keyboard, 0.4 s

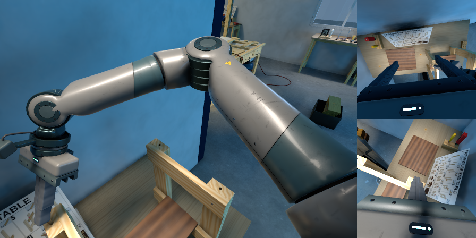R -310 422 178, -23 87 -44, -89 0 46, 0. L -505 199 185, 0 100 0, 66 0 75, 128. Base. Head -18 37. Camera 923, 0 61 79, 100 0 0

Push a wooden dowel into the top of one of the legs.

R> f9 w1
